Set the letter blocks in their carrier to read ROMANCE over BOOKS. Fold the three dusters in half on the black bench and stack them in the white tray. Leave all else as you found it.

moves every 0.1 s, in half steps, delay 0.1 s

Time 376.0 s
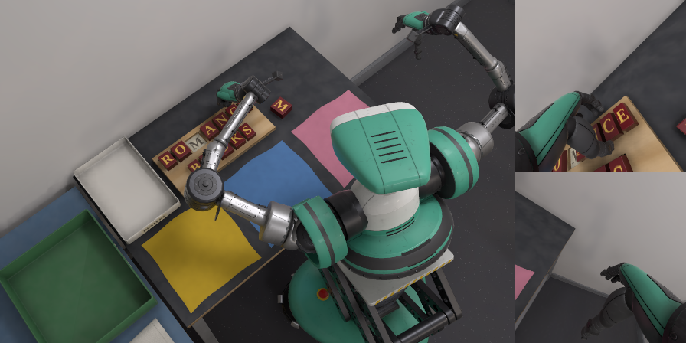C563 R601833523500600500452500588096t515488623i521606624m504606625r487607622l472604602e673838474 L468863487489599489565499424059t515490624i524416626m507417625r490460566l479461560e455814395

hold
L506488500500504500500
L512478501500510500500
L520480503500518500500
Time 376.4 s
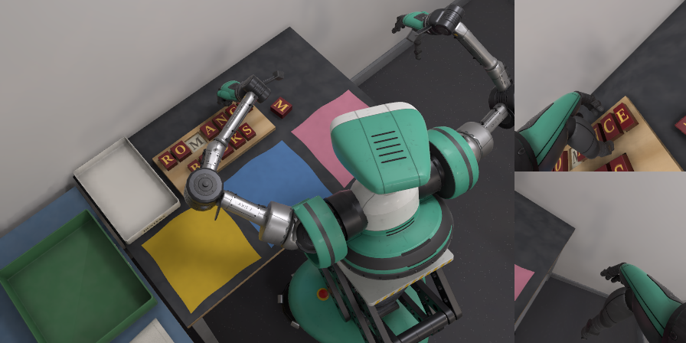C563 R601833523500600500452500588096t515488623i521606624m504606625r487607622l472604602e673838474 L469861487488599490563499422059t515490624i524416626m507417625r490460566l479461560e455814395

L526490504500526500500
L530494504500532500500
L530494504500534500500
L530494504500534500500
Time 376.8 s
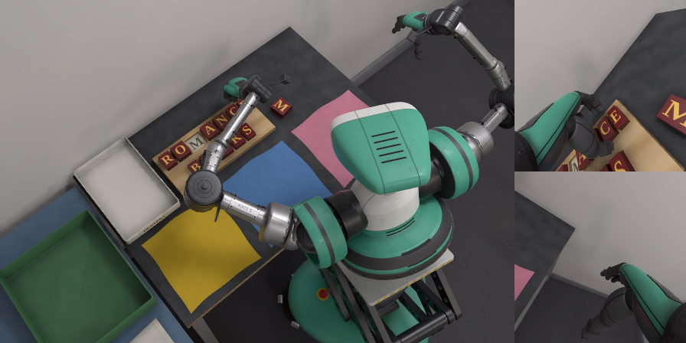C563 R601833523500600500452500588096t515488623i521606624m504606625r487607622l472604602e673838474 L475859488486599492546499411059t515490624i524416626m507417625r490460566l479461560e455813394

L532494504500534500500
L532496504500534500500e497498492
L530496504500534500500
L530496504502534500500
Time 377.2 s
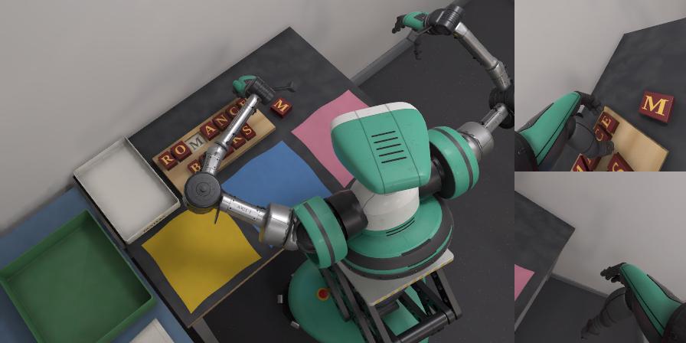C563 R601833523500600500452500588096t515488623i521606624m504606625r487607622l472604602e673838474 L482858489484599496522499402059t515490624i524416626m507417625r490460566l479461560e454814392

L532498502502534498500
L530498504500536498500
L530500504500536500500
L532500504500534500500
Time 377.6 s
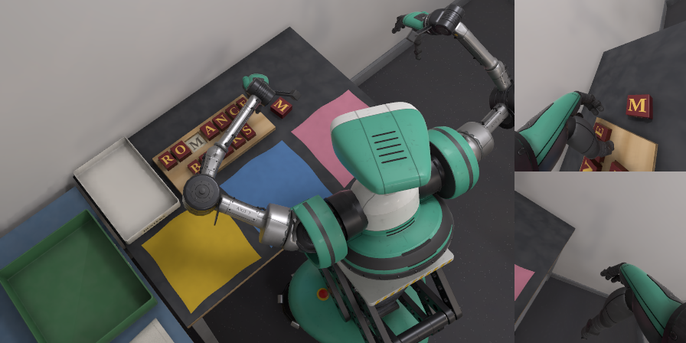C563 R601833523500600500452500588096t515488623i521606624m504606625r487607622l472604602e673838474 L488858490484599500495499400059t515490624i524416626m507417625r490460566l479461560e454815392

L532500504500534500500e500502504
L530502504500534500500e500502504
L530502504500534500500e501508508
L530504504500534498500e501508508
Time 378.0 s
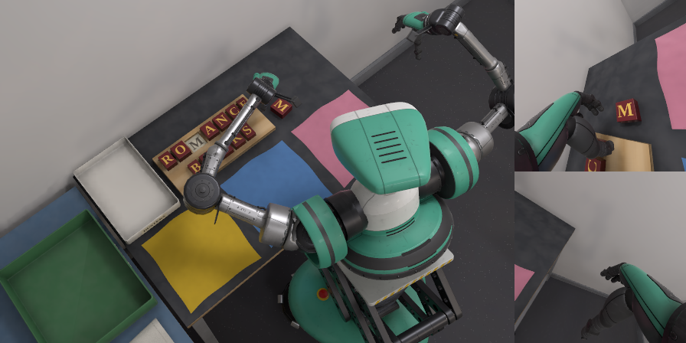C563 R601833523500600500452500588096t515488623i521606624m504606625r487607622l472604602e673838474 L495858491484599504470499405059t515490624i524416626m507417625r490460566l479461560e454816393

L530504504502534498500
L530506504502534500500
L530506504500532500500
L526506504500530500500
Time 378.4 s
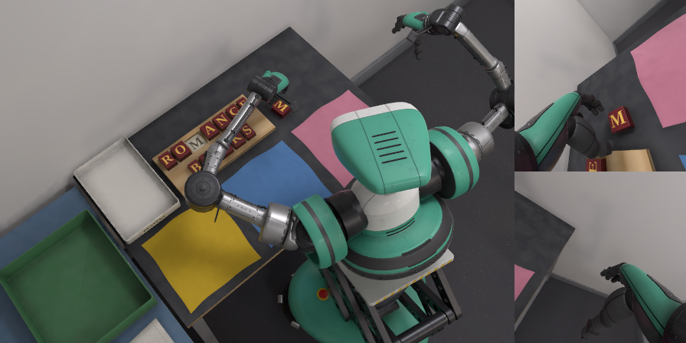C563 R601833523500600500452500588096t515488623i521606624m504606625r487607622l472604602e673838474 L502859492486599509446500416059t515490624i524416626m507417625r490460566l479461560e454818395

L522508502500526500500
L514520499500516500500
L506528500
L502524500
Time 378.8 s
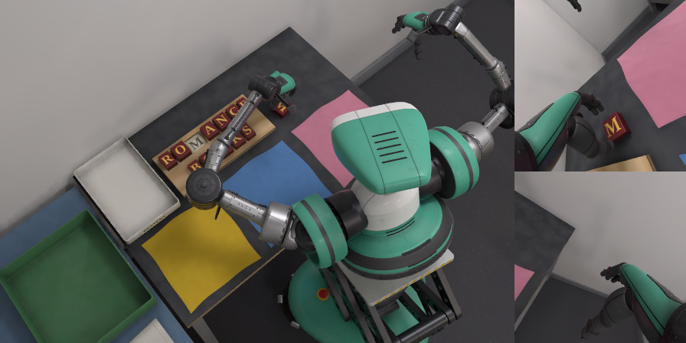C563 R601833523500600500452500588096t515488623i521606624m504606625r487607622l472604602e673838474 L506863493487599511434499425059t515490624i524416626m507417625r490460566l479461560e455821398

L500514500
hold
hold
L500500498
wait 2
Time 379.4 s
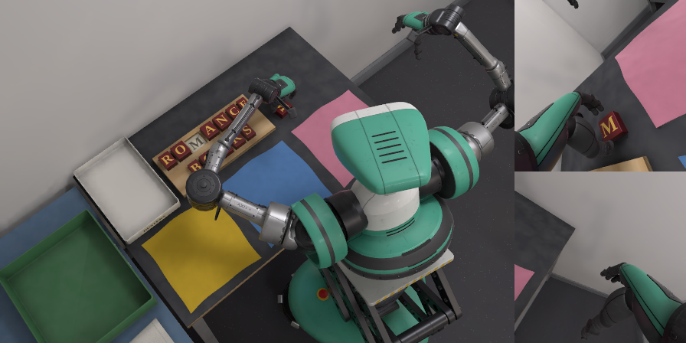C563 R601833523500600500452500588096t515488623i521606624m504606625r487607622l472604602e673838474 L506865493487599511434499425059t515490624i524416626m507417625r490460566l479461560e454822398

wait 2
L500502500
L500504500500500498500
L500508500
L498510500e500498500
L498512500
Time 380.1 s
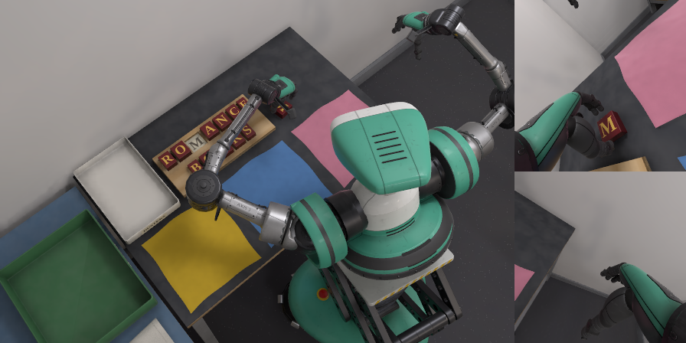C563 R601833523500600500452500588096t515488623i521606624m504606625r487607622l472604602e673838474 L506866493488599511434500425059t515490624i524416626m507417625r490460566l479461560e454823398

L500510500
L500510500
L500510500
L500510498
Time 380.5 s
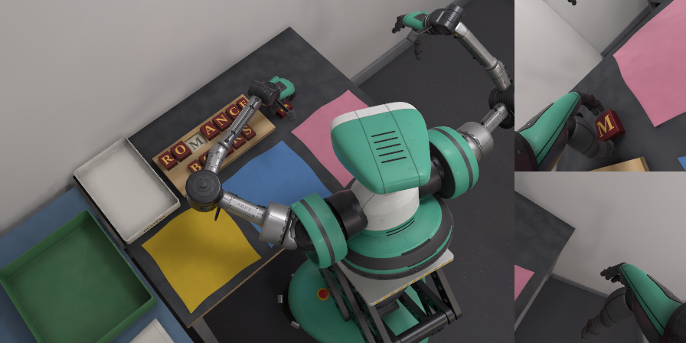C563 R601833523500600500452500588096t515488623i521606624m504606625r487607622l472604602e673838474 L506869493488599511434500425059t515490624i524416626m507417625r490460566l479461560e454823398

L500508498
L500506500
L500504500
hold
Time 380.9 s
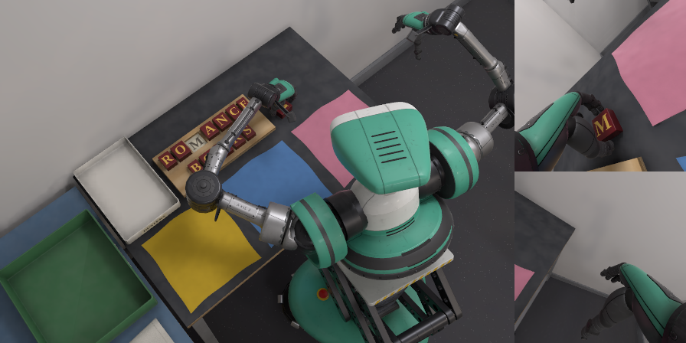C563 R601833523500600500452500588096t515488623i521606624m504606625r487607622l472604602e673838474 L506871493488599511434500425059t515490624i524416626m507417625r490460566l479461560e454824398

L500500500
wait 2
Lt500497500i500502500m500503500
Lt500491500i500508500m500508500
Lt500488500i500512500m500511500
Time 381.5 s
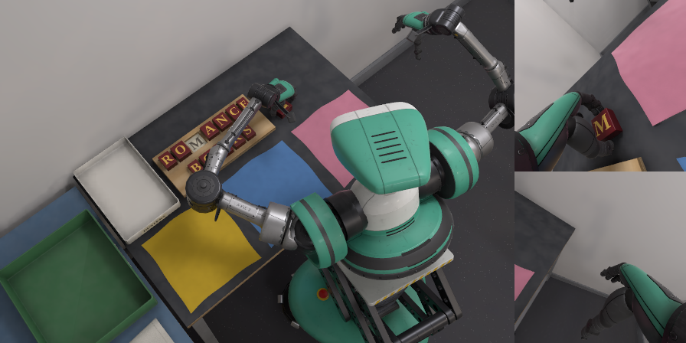C563 R601833523500600500452500588096t515488623i521606624m504606625r487607622l472604602e673838474 L506871493488599511434500425057t515489624i524417626m507418625r490460566l479461560e454824398

Lt500496500i500502500m500502500
Lt501491499i499502499m499503499r500499498l500500498
Lt501484497i499504499m499505498r500500497
Lt501484497i499507499m500507498l501500497
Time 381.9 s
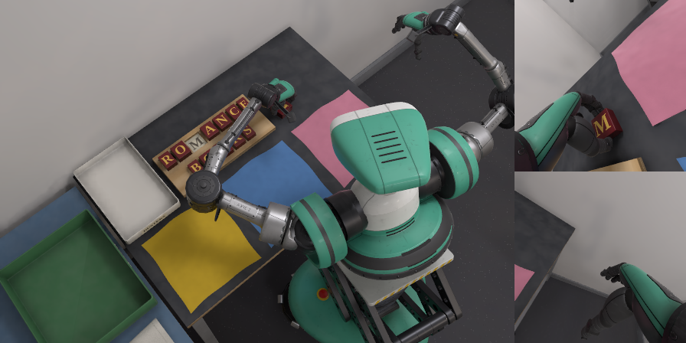C563 R601833523500600500452500588096t515488623i521606624m504606625r487607622l472604602e673838474 L506871493488599511434500425047t515483624i524422625m506422625r490460565l479461559e454824398

Lt501483497i499510499m500510498r500500497
Lm500511498r500500497l501499497
Lr500500497
Lt500483497r500500497l500500498
Lr500500497l500500498
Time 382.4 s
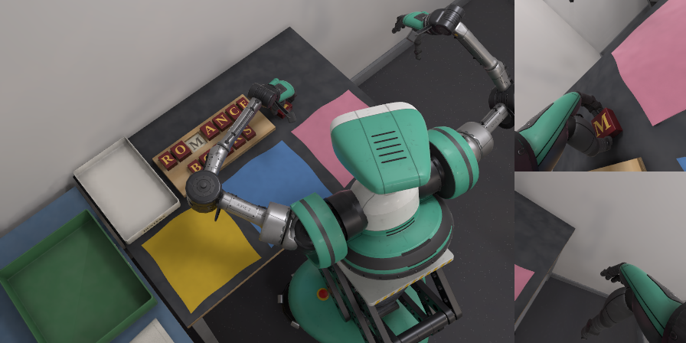C563 R601833523500600500452500588096t515488623i521606624m504606625r487607622l472604602e673838474 L506871493488599511434500425045t515483624i523423625m506423625r490460561l479460555e454824398

hold
hold
L500480498r500499498l500499498
L498458498
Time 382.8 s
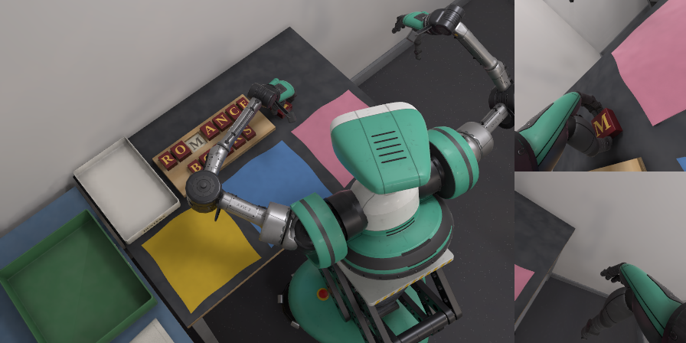C563 R601833523500600500452500588096t515488623i521606624m504606625r487607622l472604602e673838474 L506871493488599511434500425045t515483624i523423625m506423625r490460558l479460553e454824398

L494436496
L489424493500496500500r499499499l500499499e504468494
L471436486500484500500
L454460477500472500500
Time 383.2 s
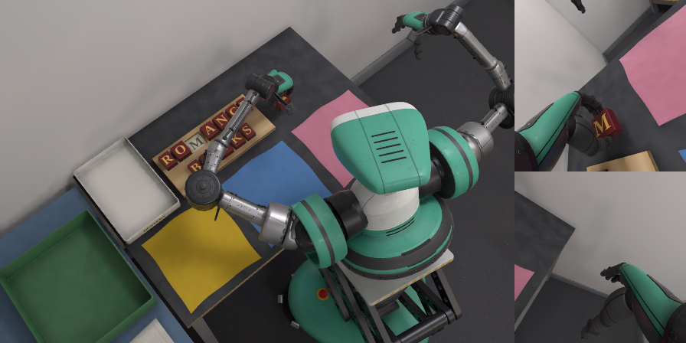C563 R601833523500600500452500588096t515488623i521606624m504606625r487607622l472604602e673838474 L504857492487599511436500423045t515483624i523423625m506423625r490459556l478459551e454820397

L444480474500466500500r500498499
L442490474500466500500
L444494474500466500500
L444496474498464500500
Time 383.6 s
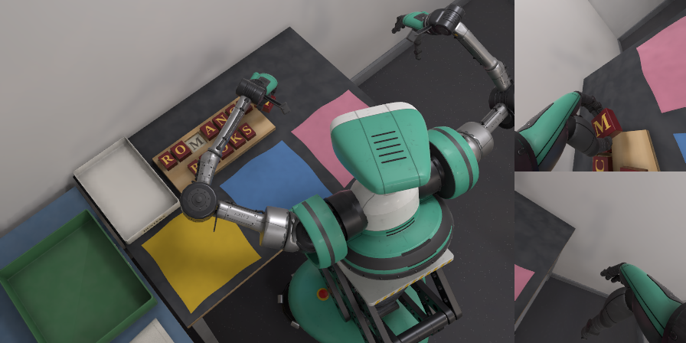C563 R601833523500600500452500588096t515488623i521606624m504606625r487607622l472604602e673838474 L492853487486599508457501410045t515483624i523423625m506423625r490457556l478458551e452818388

L444496474498464500500e495492464
L444496474500466502500
L444496474500466502500
L444498472500466500500
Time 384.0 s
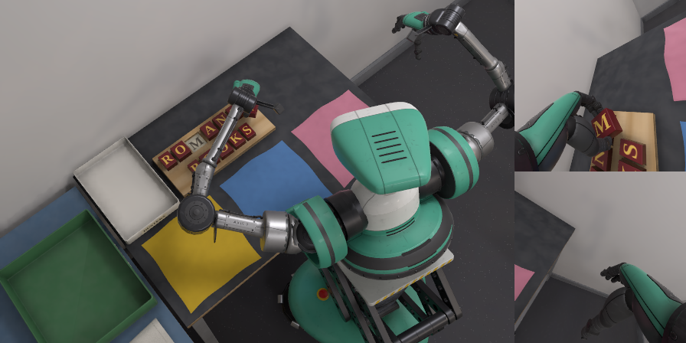C563 R601833523500600500452500588096t515488623i521606624m504606625r487607622l472604602e673838474 L479853481484599503482501402045t515483624i523423625m506423625r490457556l478458551e451818379

L444498474500466500500
L442500474498464500500
L442500474498464500500
L444500474500466502500
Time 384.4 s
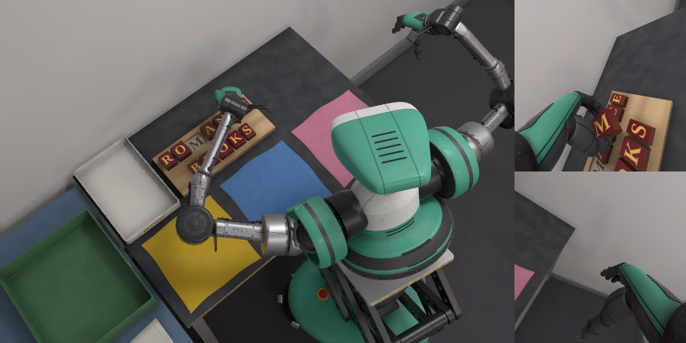C563 R601833523500600500452500588096t515488623i521606624m504606625r487607622l472604602e673838474 L466853475484599499509500400045t515483624i523423625m506423625r490457556l478458551e450819373

L444502474500466502500
L444502474500466500500
L442504474500464500500e499500482
L442504474498464500500e499500486
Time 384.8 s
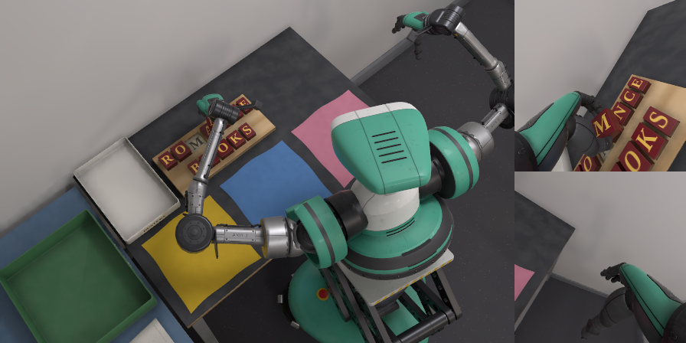C563 R601833523500600500452500588096t515488623i521606624m504606625r487607622l472604602e673838474 L454853469485599495534500406045t515483624i523423625m506423625r490457556l478458551e450821368

L444504474498466502500e501502488
L446510476500466502500e499506490
L454524479500472500500e499506490
L467540484500480500500t499483497i500508499
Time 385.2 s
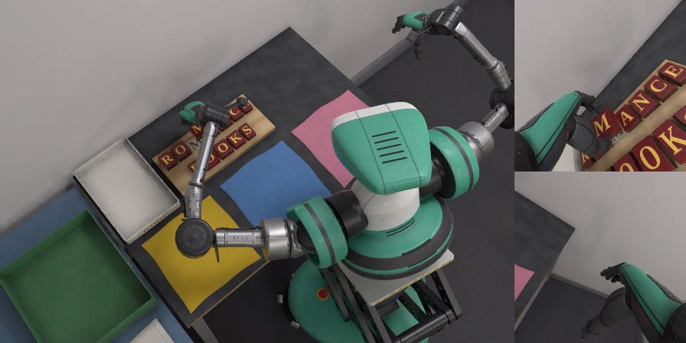C563 R601833523500600500452500588096t515488623i521606624m504606625r487607622l472604602e673838473 L442855464487599491557500418045t515483624i523423625m506423625r490457556l478458551e450822365

L483540491500490502500
L496536498
L500524500
L500514500
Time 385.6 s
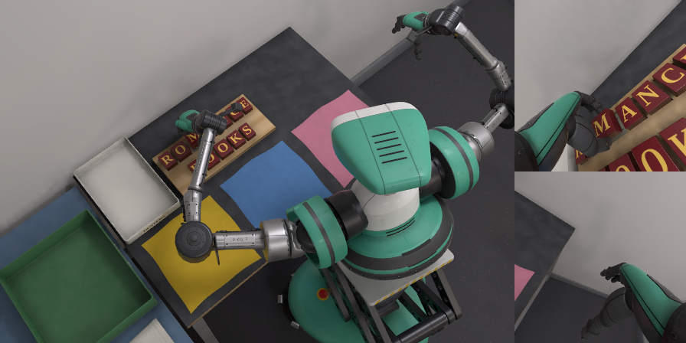C563 R601833523500600500452500588096t515488623i521606624m504606625r487607622l472604602e673838473 L439864462487599490562500422045t513483624i524423625m506423626r490457556l478458551e450824363

hold
hold
Lt502483497
hold
hold
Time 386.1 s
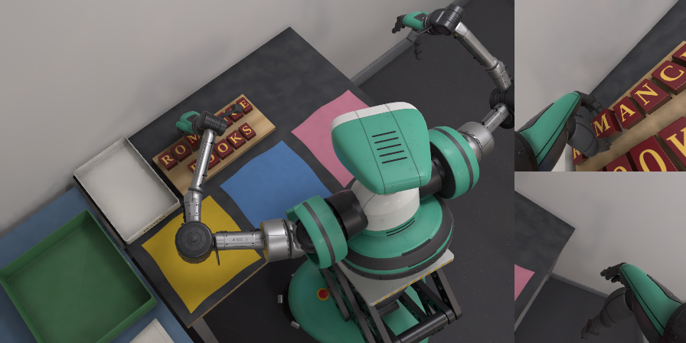C563 R601833523500600500452500588096t515488623i521606624m504606625r487607622l472604602e673838473 L439865462487599490562501422045t513483624i524423625m506423626r490457556l478458551e450824363

hold
hold
L500502498500498500500
L500504498500494502500
L502504498500494502500
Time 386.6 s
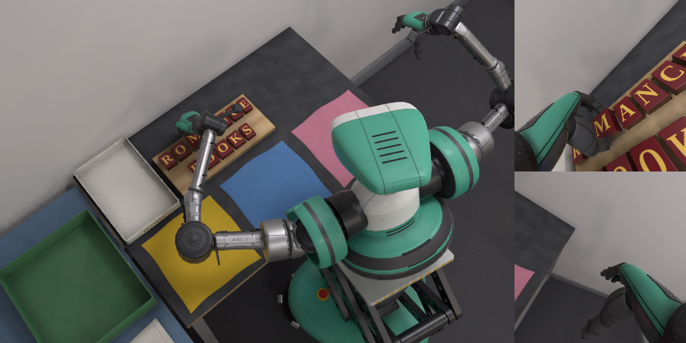C563 R601833523500600500452500588096t515488623i521606624m504606625r487607622l472604602e673838473 L439865462487599490563501422045t514483624i524423625m506423626r490457556l478458551e450824363

L502504498
L500504498
L500504500
L500504500
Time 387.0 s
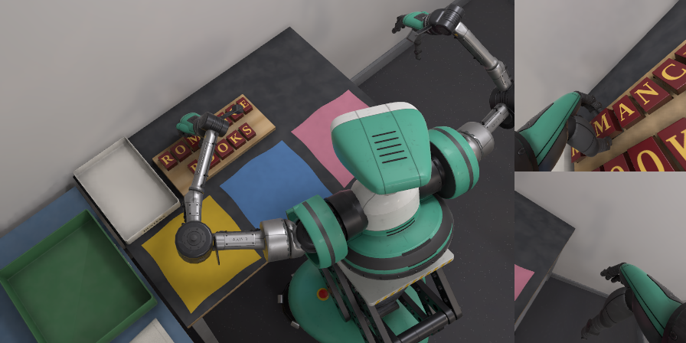C563 R601833523500600500452500588096t515488623i521606624m504606625r487607622l472604602e673838473 L439867462486599490565501424045t514483624i524423625m506423626r490457556l478458551e449825363

L500506500
L500506500
L502504500
L502504500
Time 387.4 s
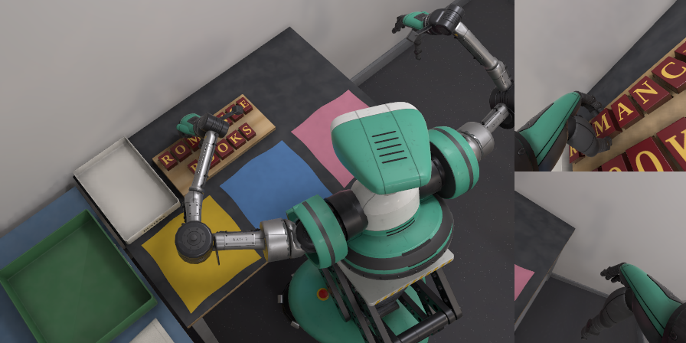C563 R601833523500600500452500588096t515488623i521606624m504606625r487607622l472604602e673838473 L439868462486599490565501424045t514483624i524423625m506423626r490457556l478458551e449825364

L500504498
L500504498
hold
Lt503483497i499508499m500510497
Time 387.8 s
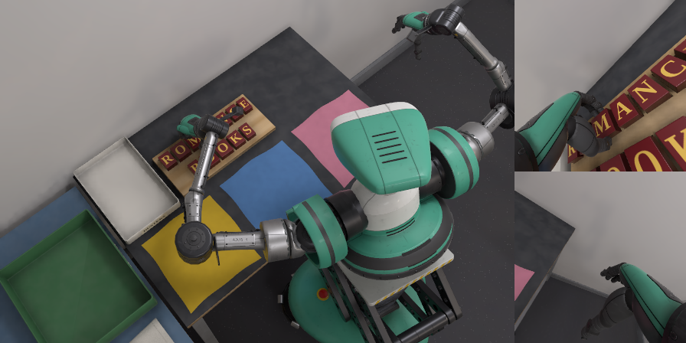C563 R601833523500600500452500588096t515488623i521606624m504606625r487607622l472604602e673838473 L439869462486599490565501424045t514483624i524423625m506423626r490457556l478458551e449825363

L500502500
hold
hold
L500500500
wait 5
Lt501489499i499505500m499506499
Lt500498500i500501500m500501500
Lt500501500i500499500m500499500
Lt500501500i500498500m500498500
Lt500502500i500498500m500498500
Lt500502500i500497500m500498500
Lt500505500i500494500m500496500r500502502l500501502
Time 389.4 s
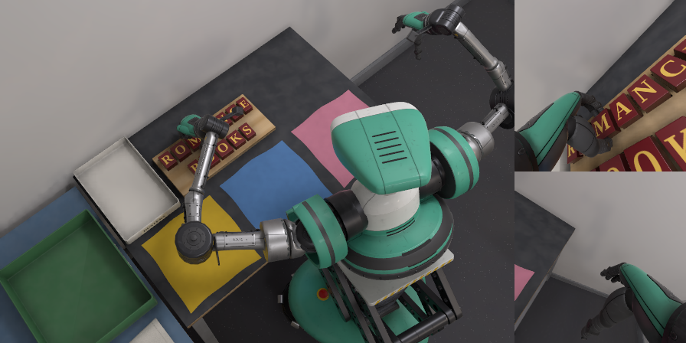C563 R601833523500600500452500588096t515488623i521606624m504606625r487607622l472604602e673838473 L439869462486599490565501424049t515485624i524421626m506421626r490457556l478458551e449825363

Li500494500r500501504l500501503
Lr500503505l501502506
Li500499500r500501506l500500504
Li500501500l500500502
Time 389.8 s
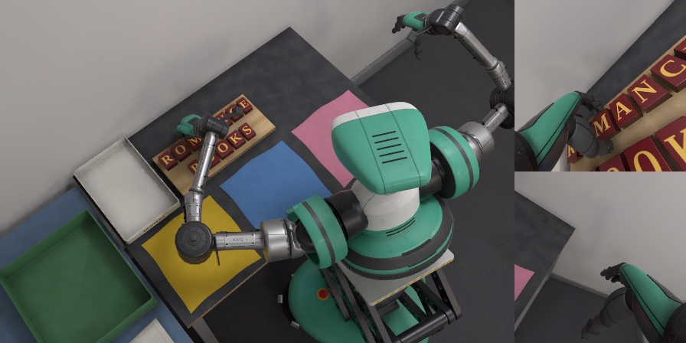C563 R601833523500600500452500588096t515488623i521606624m504606625r487607622l472604602e673838473 L439869462486599490565501424059t514490624i524415626m506417625r490459559l478460554e449825363

Li500502500r500500504l500500502
Lr500500502
Lr500500502
L502494500l500500502
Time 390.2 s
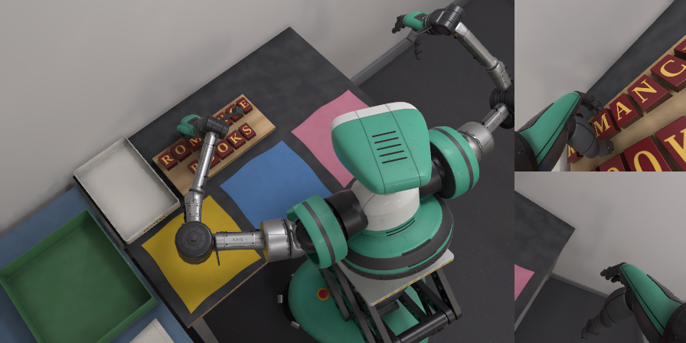C563 R601833523500600500452500588096t515488623i521606624m504606625r487607622l472604602e673838473 L439869462486599490565501424058t514490624i524416626m506417625r490460565l478460558e449825363

L502480500r500500501
L500464496500502500500r500500501l501500501
L497450488500506498500l501501501
L496444476502512498500
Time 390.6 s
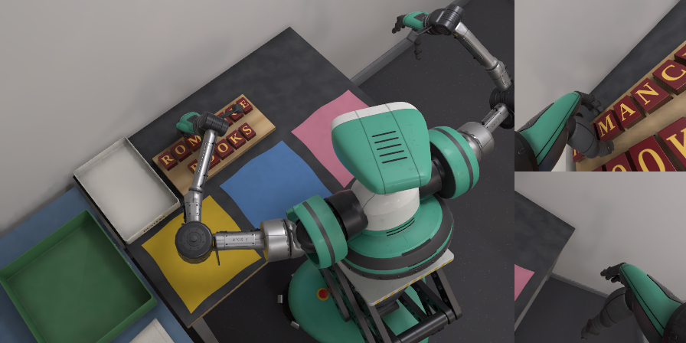C563 R601833523500600500452500588096t515488623i521606624m504606625r487607622l472604602e673838473 L439864461486599490564501423058t514490624i524417626m506417625r490460566l478460559e449825363

L493448462502518498500
L493452452502524496500
L491456451502526494500
L491460453502524496500
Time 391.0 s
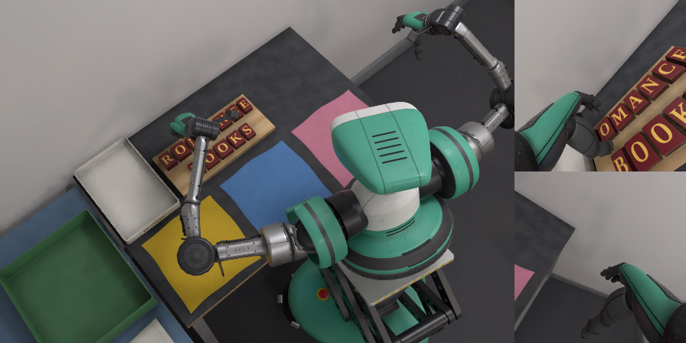C563 R601833523500600500452500588096t515488623i521606624m504606625r487607622l472604602e673838473 L437853453487599493552501414058t514490624i524417626m506417625r490460566l479461560e451826355

L493464456502522496500
L495470464502518496500
L494478474500514498500
L497484482500510498500
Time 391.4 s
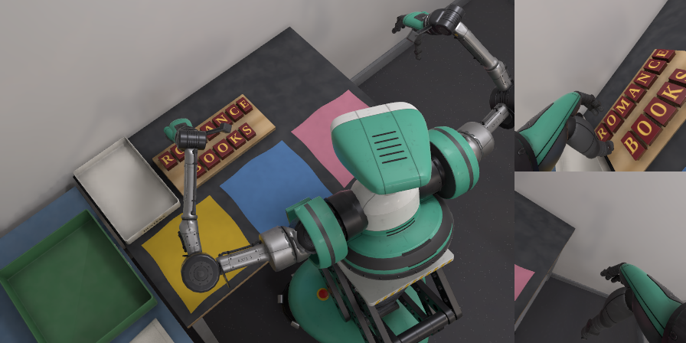C563 R601833523500600500452500588096t515488623i521606624m504606625r487607622l472604602e673838473 L436846445489599497538501408058t514490624i524417626m506417625r490460566l479461560e453828346

L497490488
L500494494500502498500
L500498498
hold
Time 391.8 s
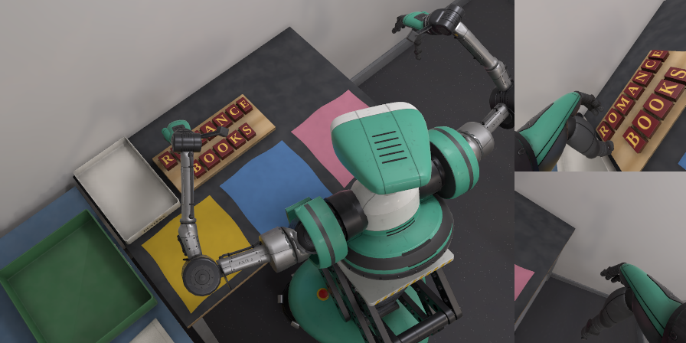C563 R601833523500600500452500588096t515488623i521606624m504606625r487607622l472604602e673838473 L435844443490599497535500406058t514490624i524417626m506417625r490460566l479461560e454829344

hold
hold
B498497502
B494490506
B490481510
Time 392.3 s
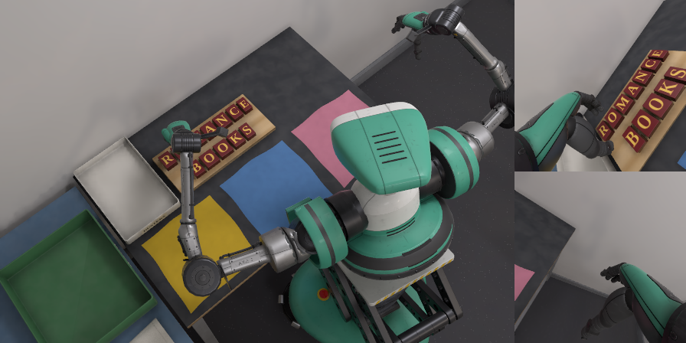C563 R601833523500600500452500588096t515488623i521606624m504606625r487607622l472604602e673838474 L436845442491600497535500406058t514490624i524417626m506417625r490460566l479461560e455829344

B486473514
B482466518
B479460521
B476456523
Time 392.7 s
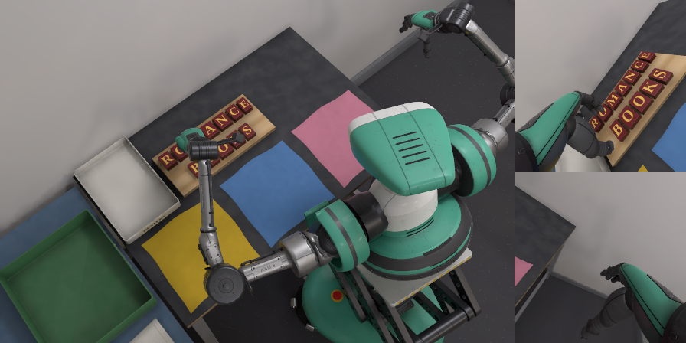C563 R609833524500600500448500585096t515488623i521606624m504606625r487607622l472604602e682838477 L447844435491599496539500408058t514490624i524417626m506417625r490460566l479461560e468829339

B475453525
B475452526
B475452525
B475454524
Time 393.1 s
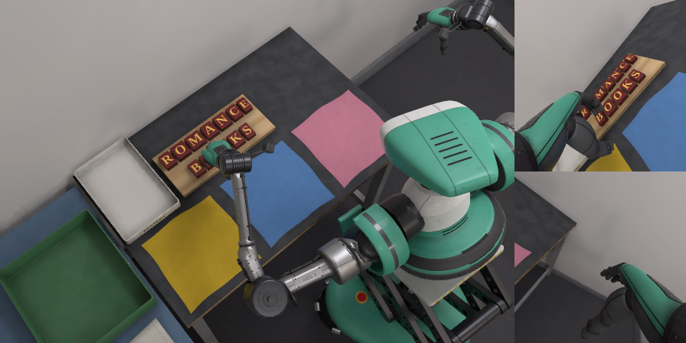C563 R621833526500600500441500581096t515488623i521606624m504606625r487607622l472604602e696838485 L466844425491599496546500411058t514490624i524417626m506417625r490460566l479461560e494829331

B477458523
B480463520
B484469516
B488477512
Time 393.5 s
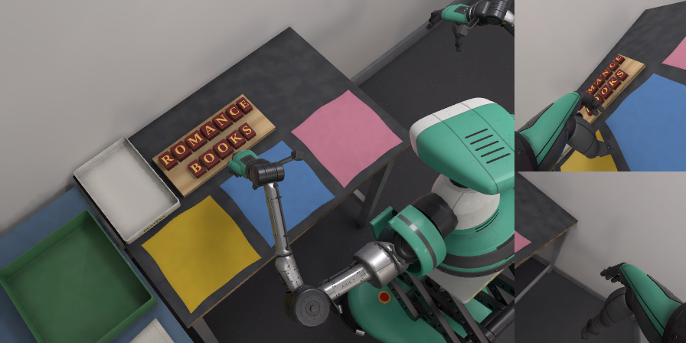C563 R631833528500600500436500577096t515488623i521606624m504606625r487607622l472604602e709838492 L483844418491599495552500414058t514490624i524417626m506417625r490460566l479461560e518829325

B492486508
hold
hold
hold
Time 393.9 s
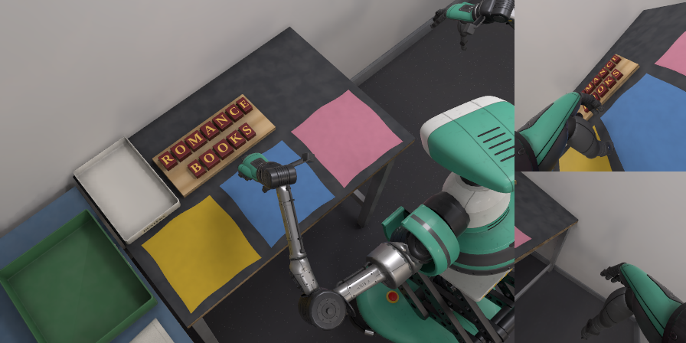C563 R633833529500600500435500576096t515488623i521606624m504606625r487607622l472604602e714838495 L488844416491599495553500416058t514490624i524417626m506417625r490460566l479461560e527829323

hold
hold
hold
hold
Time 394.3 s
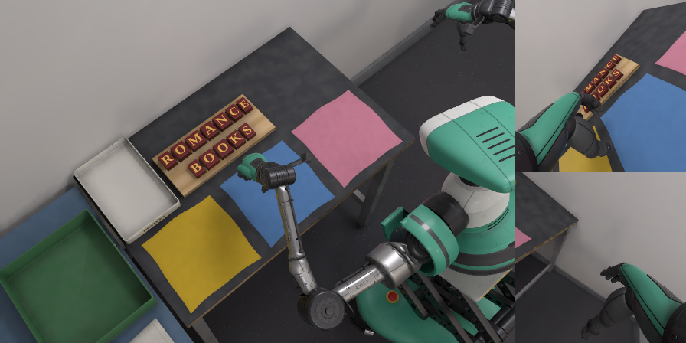C563 R633833529500600500435500576096t515488623i521606624m504606625r487607622l472604602e714838495 L488844416491599495553500415058t514490624i524417626m506417625r490460566l479461560e527829323

hold
hold
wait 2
Ri501500500r500492501l500499501
Ri502500500m501500500r500462496l502480507
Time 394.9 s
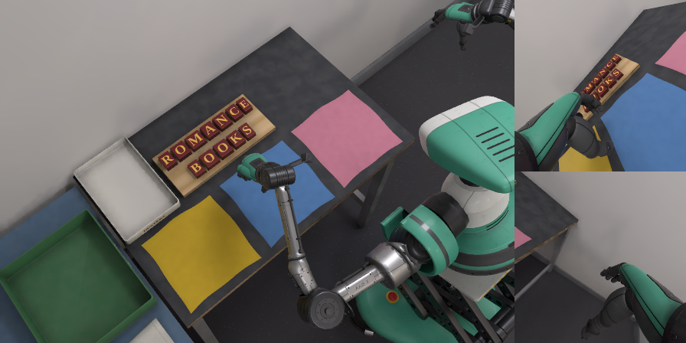C563 R633833529500600500435500576096t515488623i521606624m504606625r487607622l472604602e714838495 L488844416491599495553500415058t514490624i524417626m506417625r490460566l479461560e527829323

Rm502500500r502437471l505448498
Ri502500500m502500500r502446450l507437471
Rr502473451l505458452
Rr501495472
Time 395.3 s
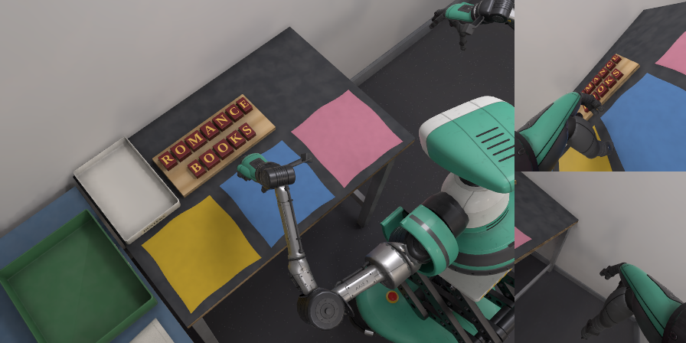C563 R633833529500600500435500576096t515488623i523605624m506606625r489541584l478543589e714838495 L488844416491599495553500415058t514490624i524417626m506417625r490460566l479461560e527829323

Rl500500482
hold
Rr500500499l501500498
R496502496498498502500
R487506489494496504500
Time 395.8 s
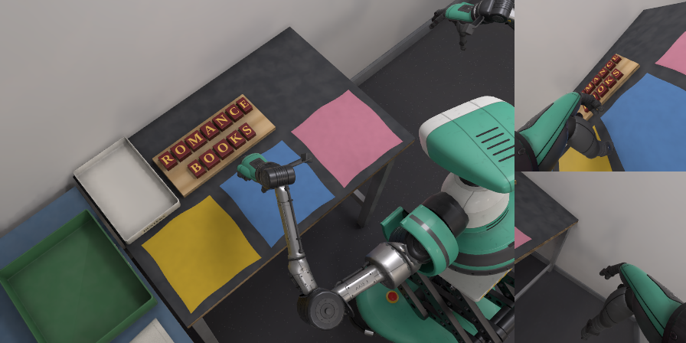C563 R633833529500600500435500576096t515488623i524605624m506606625r490540567l478538561e714838495 L488844416491599495553500415058t514490624i524417626m506417625r490460566l479461560e527829323

R477510480489494509500e500504500
R468512472483494511500e496504502
R459514463477492516500e496504502
R453514453471490518500e496506502
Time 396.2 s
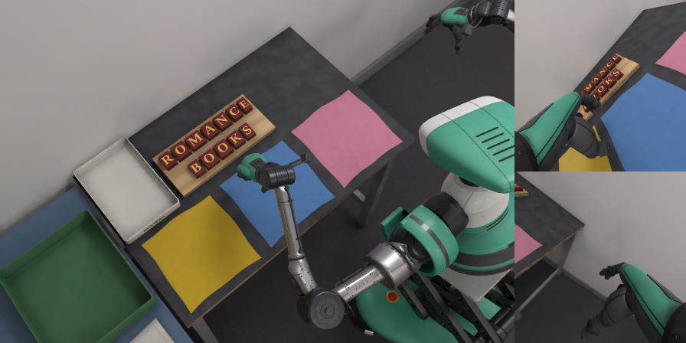C563 R628835525494600492432502573096t515488623i524605624m506606625r490540566l479539560e713839496 L488844416491599495553500415058t514490624i524417626m506417625r490460566l479461560e527829323

R448514444465488520500e496508502
R445510432458488525500e496510500
R443506424450490526500e498514500
R442496416442492526500e492512503
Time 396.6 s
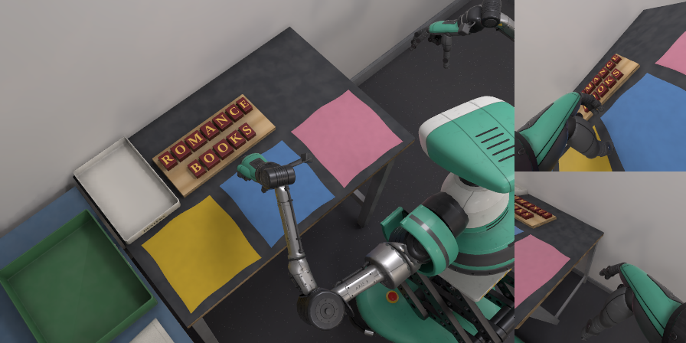C563 R616838512481592466425509566096t515488623i524605624m506606625r490540566l479539560e712841496 L488844416491599495553500415058t514490624i524417626m506417625r490460566l479461560e527829323

R444488412432494525500e494514502
R448476411424494525500e496516500
R454460415415496524500e498518498
R458446423407500519500e494518500
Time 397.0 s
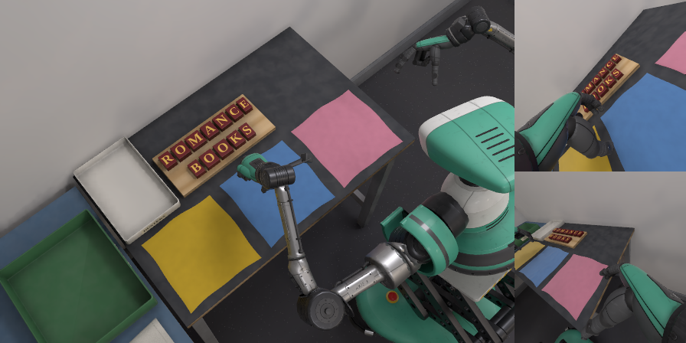C563 R604834491470561427419524554096t515488623i524605624m506606625r490540566l479539560e711844497 L488844416491599495553500415058t514490624i524417626m506417625r490460566l479461560e527829323

R464436438399502511500e494518500
R465432458390504506500e494522498
R467430484384504500500e492522499
R469434510379504494500e496526496
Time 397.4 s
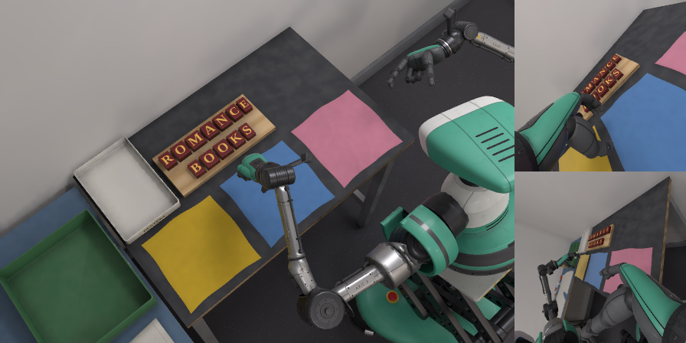C563 R595819477465493407416547528096t515488623i524605624m506606625r490540566l479539560e709848497 L488844416491599495553500415058t514490624i524417626m506417625r490460566l479461560e527829323

R464446537375506487500e494524496
R460464559370504481500e494524496
R455488577366502475500e492526497
R450514592364502472500e488528497
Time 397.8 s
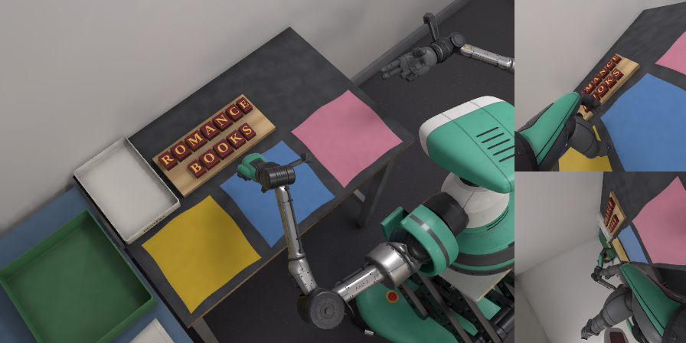C563 R587804485458425449422558479096t515488623i524605624m506606625r490540566l479539560e707852496 L488844416491599495553500415058t514490624i524417626m506417625r490460566l479461560e527828323

R444538594363500468500e482524501
R436558587363496464500e474520506
R431572569365494459500
R427578541369492457500
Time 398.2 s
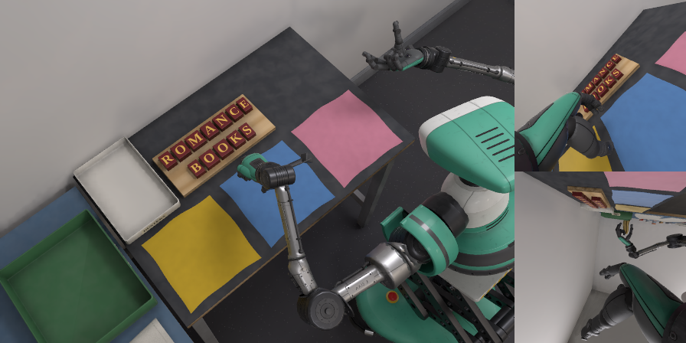C563 R574811507439427530433527431096t515488623i524605624m506606625r490540566l479539560e703857497 L488844416491599495553500416058t514490624i524417626m506417625r490460566l479461560e527829323

R426578509377488457500
R430568477388486454500e435500523
R438556446402484451500e431490523
R450546421414482450500e431480521
